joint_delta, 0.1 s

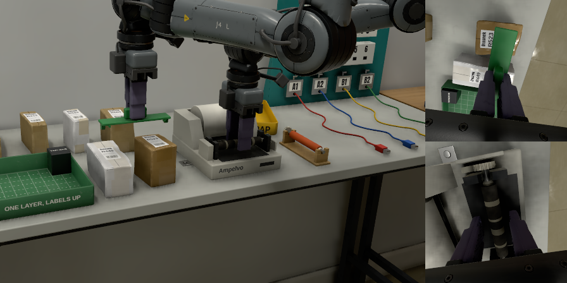R joints 7 0 -45 76 -32 -80 10, 322 42 62, 0 0 -100, -92 40 0, 38. L joints -3 1 -1 100 9 -97 58, 416 257 153, 0 0 -100, -91 41 0, 11. Torso joints 607. Base. Camera -364 1026 510, 57 -74 -35, -78 -62 6

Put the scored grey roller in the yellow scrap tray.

R502501496495503506500500 L500500500500500500500489 B500500500
